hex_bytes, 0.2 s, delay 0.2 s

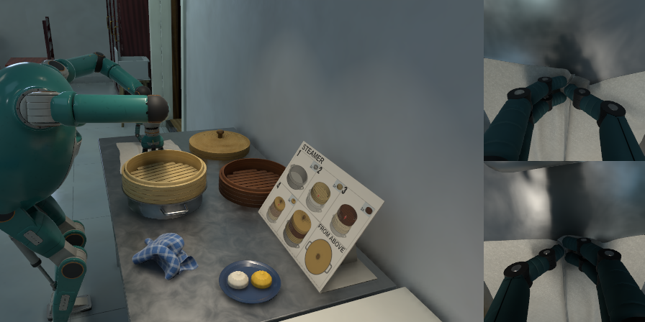R -331 747 1517, 0 100 1, -95 1 -30, 0, tips 0 -8 145, 12 6 146, -12 8 146. L -426 747 1795, 0 100 0, 95 0 31, 0, tips 0 8 145, 12 -5 145, -12 -4 144. Base. Camera 764, 2 42 91, 100 -6 0

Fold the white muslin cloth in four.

7F87DB73F800800800FF1800800800800800800800800800805821748800800800FFF800800800800800800800800800800800800
